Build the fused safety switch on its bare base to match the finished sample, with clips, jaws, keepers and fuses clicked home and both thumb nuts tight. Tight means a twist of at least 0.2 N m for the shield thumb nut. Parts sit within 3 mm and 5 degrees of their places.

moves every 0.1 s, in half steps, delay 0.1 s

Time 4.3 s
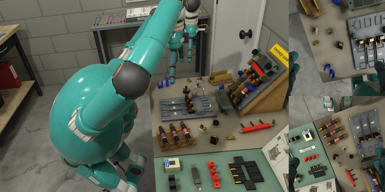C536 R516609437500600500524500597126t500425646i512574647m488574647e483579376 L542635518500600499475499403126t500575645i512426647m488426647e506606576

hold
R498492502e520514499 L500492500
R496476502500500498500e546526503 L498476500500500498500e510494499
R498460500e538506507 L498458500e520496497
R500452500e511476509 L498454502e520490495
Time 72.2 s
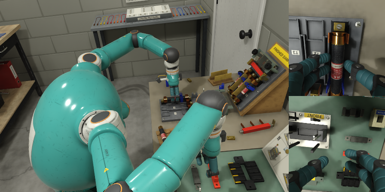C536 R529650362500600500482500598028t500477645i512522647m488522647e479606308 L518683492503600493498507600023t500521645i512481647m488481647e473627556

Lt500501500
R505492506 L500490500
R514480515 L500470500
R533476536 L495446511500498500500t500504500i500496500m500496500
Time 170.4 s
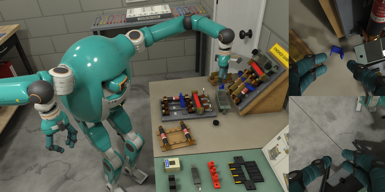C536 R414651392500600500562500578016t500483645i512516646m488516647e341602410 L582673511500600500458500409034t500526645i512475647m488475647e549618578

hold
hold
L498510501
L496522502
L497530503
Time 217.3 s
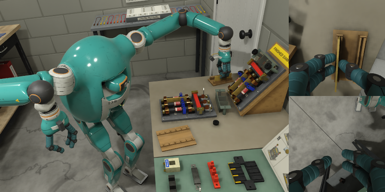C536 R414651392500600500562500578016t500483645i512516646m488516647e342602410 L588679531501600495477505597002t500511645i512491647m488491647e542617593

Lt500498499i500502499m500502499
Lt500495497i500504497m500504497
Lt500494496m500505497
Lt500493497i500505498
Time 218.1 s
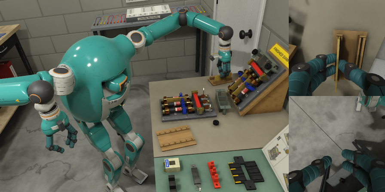C536 R414651392500600500562500578016t500483645i512516646m488516647e342602410 L588678531501600495477505597000t500509645i512493646m488493646e542616593

L459440466500504500500
L435448445500506500500
L416458432500508500500
L406470425501508502500
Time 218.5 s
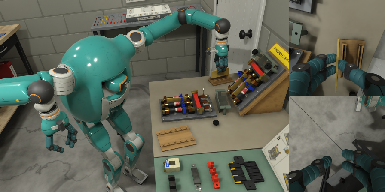C536 R414651392500600500562500578016t500483645i512516646m488516647e342602410 L580666524501600495480505598000t500509645i512493647m488493646e543614591

L403478422501508502500
L402484420498508501500e524508444
L403488422498510501500e525508437
L403492422499510503500e525510426
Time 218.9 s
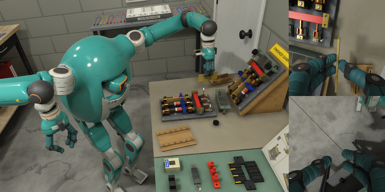C536 R414651392500600500562500578016t500483645i512516646m488516647e342602410 L562662509501600495485505599000t500509645i512493647m488493646e547616582

L403496422501508502500
L404498420500508500500
L403506422500508500500
L407510427498508501500
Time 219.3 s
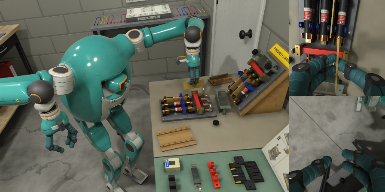C536 R414650392500600500562500578016t500483645i512516646m488516647e341602410 L541660492501600495491505600000t500509645i512493647m488493646e552619564

L417516434499508503500
L440522452
L464524472498502501500
L484516489498502501500e499502487
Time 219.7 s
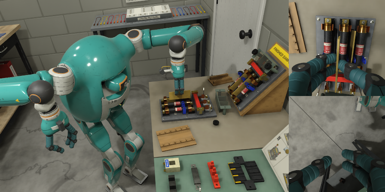C536 R414651392500600500562500578016t500483645i512516646m488516647e341602410 L522663477500600495497505600000t500509645i512493647m488493646e553622544

L497506497
hold
hold
hold
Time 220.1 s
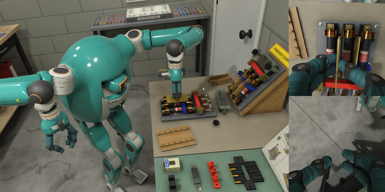C536 R414651392500600500562500578016t500483645i512516646m488516647e342602410 L519666474500600495498505600000t500509645i512493647m488493646e553623543

hold
hold
L501500502
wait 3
L500514500499500503500
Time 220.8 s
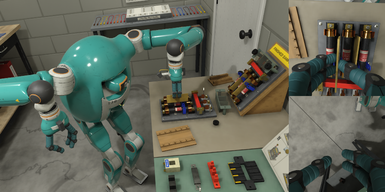C536 R414651392500600500562500578016t500483645i512516646m488516647e341602410 L519666475499600495498505600000t500509645i512493647m488493646e553623543

L500528500498500505500
L500540500497500508500
L502542499499500507500
L502536499500500504500
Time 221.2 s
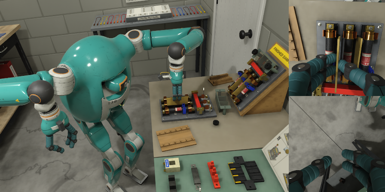C536 R414651392501600500562500578016t500483645i512516646m488516647e341602410 L519671475496600493498507600000t500509645i512493647m488493646e553626545

L502526499499500503500
L503514501
L507506501
L504506500500500496500
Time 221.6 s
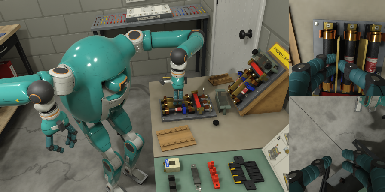C536 R414651392501600500562500578016t500483645i512516646m488516647e341602410 L520677475494600493498507600000t500509645i512493647m488493646e553630546

L497508499500500491500
L494508501
L496506500500500496500
L498504501
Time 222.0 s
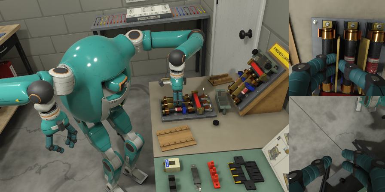C536 R414651392501600500562500578016t500483645i512516646m488516647e341602410 L520678474497600493498507600000t500509645i512493647m488493646e553630545

hold
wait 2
Lt500497499i500503499m500502500
Lt500501500i500501500m500501500
Lt500502500i500498500m500499500
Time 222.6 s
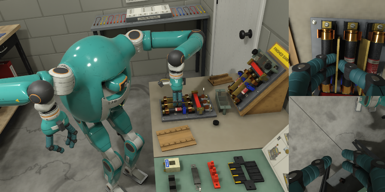C536 R414651392500600500562500578016t500483645i512516646m488516647e342602410 L519678475499600493498507600000t500509645i512493647m488493647e553630545

Lm500498500
hold
Li500499500
hold
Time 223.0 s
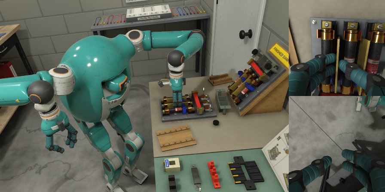C536 R414651392500600500562500578016t500483645i512516646m488516647e342602410 L519679475499600493498507600003t500511645i512491647m488491647e553630545

Lt500501500
hold
hold
L500496500
L500492500t500503500i500498500m500498499
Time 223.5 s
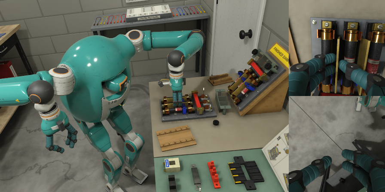C536 R414651392500600500562500578016t500483645i512516646m488516647e341602410 L519679475499600493498507600004t500511645i512491647m488491647e553630545

L500486500t500502501i500497500m500497500
L500480500t500501500m500497500
L502474499
L504472498t500504500i500495500m500495500
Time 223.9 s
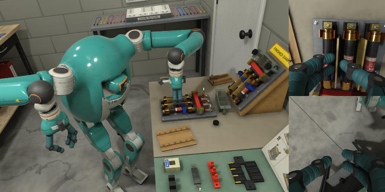C536 R414651392500600500562500578016t500483645i512516646m488516647e341602410 L519675475499600493498507600008t500513645i512488647m488488647e553629545

L515478494497500499500t500508500i500491500m500492500
L536484487495500498500i500492500
L566486476491500500500t500505500m500495500
L591488465487500499500
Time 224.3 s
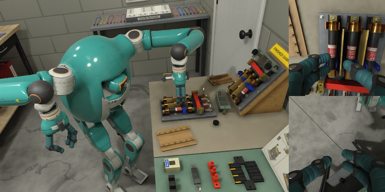C536 R414651392501600500562500578016t500483645i512516646m488516647e341602410 L525670473499600490498510600022t500520645i512481647m488481647e553626546

L611490458484502498500e501498517
L616494456484502498500e500500511
L619496457482500499500
L618500455482500499500
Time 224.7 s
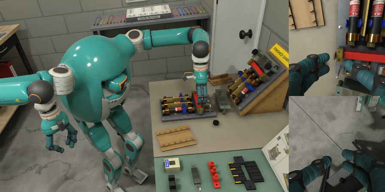C536 R414650392501600500562500578016t500483645i512516646m488516647e341602410 L548668464499598479499521598025t500522645i512479647m488480647e553626549

L614504457484502498500
L601510462486502497500
L573516473488500497500
L545518483492500497500
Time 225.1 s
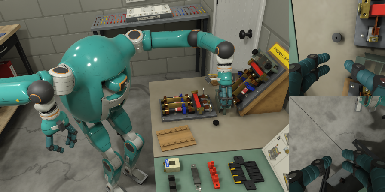C536 R414651392500600500562500578016t500483645i512516646m488516647e341602410 L572669455499595469500531595025t500522645i512479647m488480647e553629545

L520512491
L507504495
hold
hold
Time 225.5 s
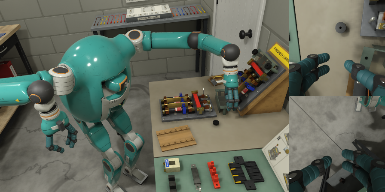C536 R414651392500600500562500578016t500483645i512516646m488516647e341602410 L576671453500594466501534594025t500522645i512479647m488480647e553631543

hold
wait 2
L497500499
hold
hold
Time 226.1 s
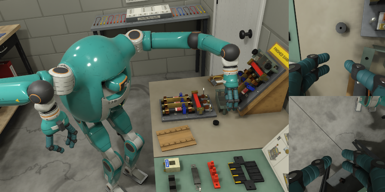C536 R414651392500600500562500578016t500483645i512516646m488516647e341602410 L576671453501594466501534594025t500522645i512479647m488480647e553631543

hold
L502510506498496501500
L504522509499494503500
L503534507
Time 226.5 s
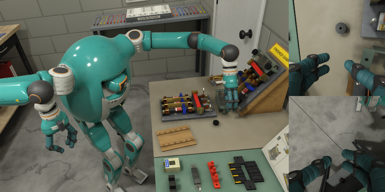C536 R414651392501600500562500578016t500483645i512516646m488516647e341602410 L576673454501594466499534594025t500522645i512479647m488480647e553632543

L501542502
L498534501e501510506
L499518503
L500504511
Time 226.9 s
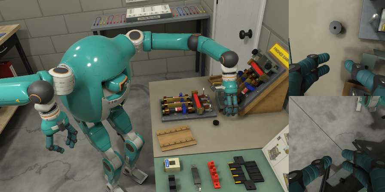C536 R414651392500600500562500578016t500483645i512516646m488516647e341602410 L576680454500594466498534594025t500521645i512479647m488480647e553635545

L500502520
L500502526
L499502529
L499502529
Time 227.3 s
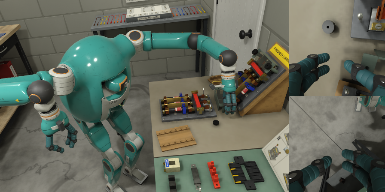C536 R414651392501600500562500578016t500483645i512516646m488516647e341602410 L576680459501594466498534594024t500521645i512479647m488480647e553635549

L500502526t500501501
L500502526
L501500528t500502501
L499502529
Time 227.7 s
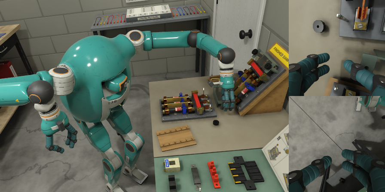C536 R414651392501600500562500578016t500483645i512516646m488516647e341602410 L576680465501594466498534594024t500520645i512479647m488480647e553634555

L499502527
L499502527t500502500
L500502526t500503500
L500502526
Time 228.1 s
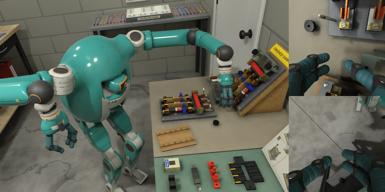C536 R414651392501600500562500578016t500483645i512516646m488516647e341602410 L575680471501594466498534594024t500521645i512479647m488480647e553634561

L501502523
L500502515t500502501
hold
hold
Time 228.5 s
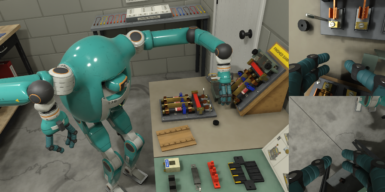C536 R414651392501600500562500578016t500483645i512516646m488516647e341602410 L576680475501594466498534594025t500522645i512479647m488480647e553633565

hold
L500498496
L499492494t500501500
L498474494498502501500
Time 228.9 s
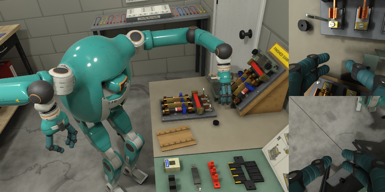C536 R414651392500600500562500578016t500483645i512516646m488516647e342602410 L576680475500594466498534594026t500523646i512479647m488480647e553633565

L500456500500508500500t500503500i500496500m500496500
L502444514504526498500t500511500i500488500m500487500
L503442527510546498500t500514500i500484500m500484500
L503452538514562496500e501472487
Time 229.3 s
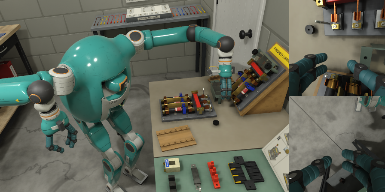C536 R414651392501600500562500578016t500483645i512516646m488516647e341602410 L575670476497595468511532594040t500530646i512473647m488473647e553630564

L502468540514572496500e501476487
L503482542515574494500
L503494542513574490500
L501500543510574489500
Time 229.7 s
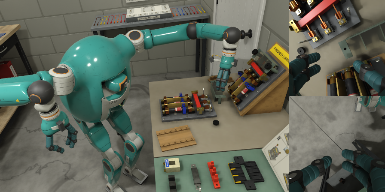C536 R414651392500600500562500578016t500483645i512516646m488516647e342602410 L576664484488597481552523582057t500537646i512463647m488464647e553625562

L501506543510574489500
L499512544510574487500
L499518544506574484500
L501524543504570485500
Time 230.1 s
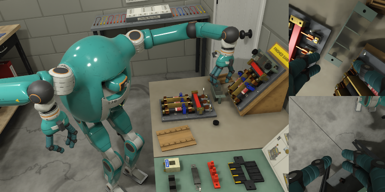C536 R414651392501600500562500578016t500483645i512516646m488516647e341602410 L576666495491600496592510538057t500538646i512463647m488463647e553625564

L500530539503564488500e494496535
L499534527500546491500
L500532515499528494500
L501520506
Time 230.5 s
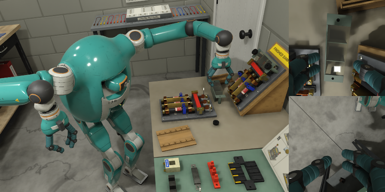C536 R414651392501600500562500578016t500483645i512516646m488516647e341602410 L576672502499600499600501498057t500538646i512463647m488463647e551625572

hold
hold
L498498501
hold
L500498500
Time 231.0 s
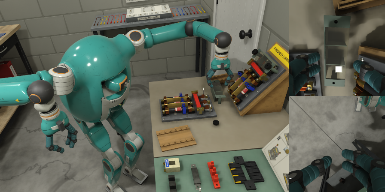C536 R414651392500600500562500578016t500483645i512516646m488516647e341602410 L576674503500600499600500495057t500538646i512463647m488463647e551625573

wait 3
L494510502503500501500
L491522504
L494532502
L498534501
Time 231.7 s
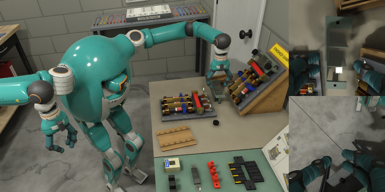C536 R414651392501600500562500578016t500483645i512516646m488516647e341602410 L575676503499600501600501495057t500538646i512463647m488463647e551626573

L500526500
L500514500
L500506500
hold
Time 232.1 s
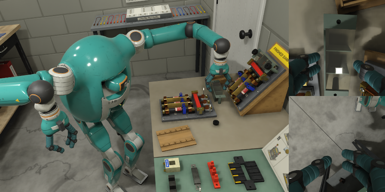C536 R414651392500600500562500578016t500483645i512516646m488516647e341602410 L575681503500600501600500495057t500538646i512463647m488463647e551628573

hold
Lt500495500i500505500m500505500
hold
Lt500494500i500505500m500505500
Lt500494500i500505500m500505500
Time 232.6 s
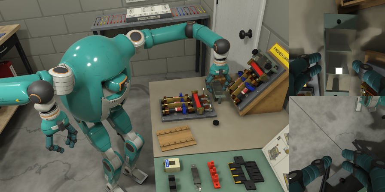C536 R414651392500600500562500578016t500483645i512516646m488516647e341602410 L575681503500600501600500495051t500535646i512466647m488466647e551628573

Lt500498499i500501500m500501500
Lt500495498i500504499m500504499
Lt500491498i500507499m500507499
Lt500488497i500509498m500509498
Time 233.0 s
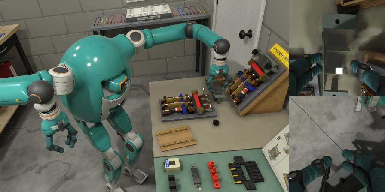C536 R414651392500600500562500578016t500483645i512516646m488516647e341602410 L575681503500600501600501495046t500531645i512469647m488469647e551628573

hold
Li500509498m500509498
hold
hold
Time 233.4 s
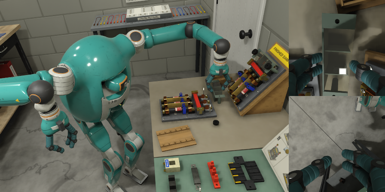C536 R414651392500600500562500578016t500483645i512516646m488516647e341602410 L575681503500600501600500495043t500530645i512470646m488470646e551628573

L498480501500496500500
L496458500500488500500
L488440498500468500500
L483432496500450500500
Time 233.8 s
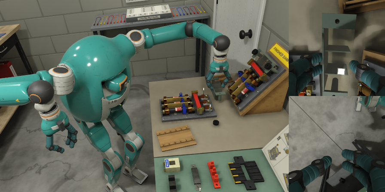C536 R414651392500600500562500578016t500483645i512516646m488516647e341602410 L574676503499600500600501502043t500530645i512470646m488470646e551627573

L478438494500436500500
L477450493500426500500
L477462488501422502500e500480491
L479470487501422502500
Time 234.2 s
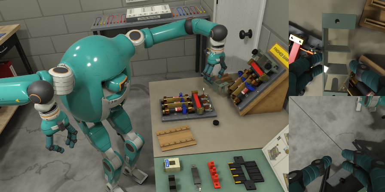C536 R414651392500600500562500578016t500483645i512516646m488516647e341602410 L569663502499600500587501549043t500530645i512470646m488470646e551622573

L480476485500422500500
L484478483500422500500
L485482480498422501500
L487486480498422501500
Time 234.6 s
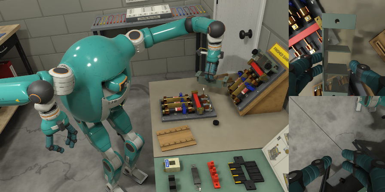C536 R414651392500600500562500578016t500483645i512516646m488516647e342602410 L565658498499600499546501589043t500530645i512470646m488470646e551620570

L486488478500424500500
L486490478501422502500
L488492477498422501500e502490480
L490494476498422501500e501488482
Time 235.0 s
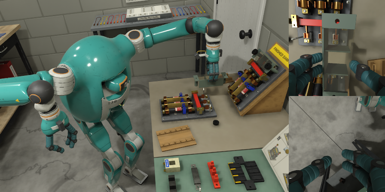C536 R414651392500600500562500578016t500483645i512516646m488516647e342602410 L562656494499600498490502599043t500530645i512470646m488470646e552619566

L490496476500422500500
L490498476499422498500
L490500476499422498500
L490502476498422501500
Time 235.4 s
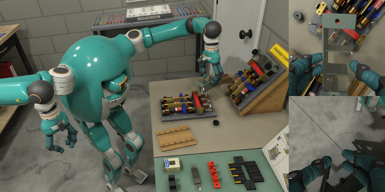C536 R414651392500600500562500578016t500483645i512516646m488516647e341602410 L560655488501600497437503578043t500530645i512470646m488470646e552618562

L487506475500422500500
L488508477499422498500
L489512479499426498500
L488516481499432498500e500498485
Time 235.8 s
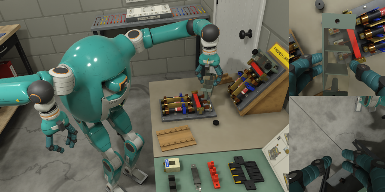C536 R414651392500600500562500578016t500483645i512516646m488516647e341602410 L558657483503600498405504531043t500530645i512470646m488470646e553618557

L489520485500448500500
L494520492498468501500
L497516499500484500500
L500504500
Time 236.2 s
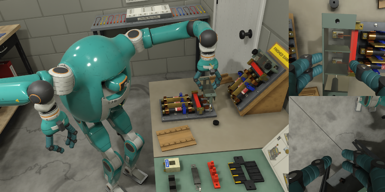C536 R414651392500600500562500578016t500483645i512516646m488516647e341602410 L556661481503600498400503498043t500530645i512470646m488470646e553619554

hold
hold
L499504503
L501510506498502501500
L500516504
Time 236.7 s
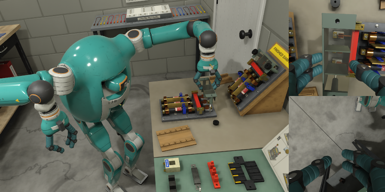C536 R414651392500600500562500578016t500483645i512516646m488516647e341602410 L556661481504600499400504498043t500530645i512470646m488470646e553619555

L501518502
L500516500
L500510500
L500506500
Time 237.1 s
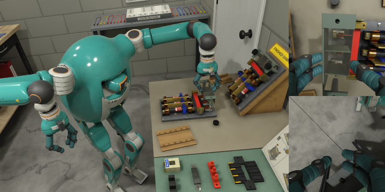C536 R414651392501600500562500578016t500483645i512516646m488516647e341602410 L556665481503600498400503498043t500530645i512470646m488470646e553621556

L500502500
hold
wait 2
L500502500
L500514500
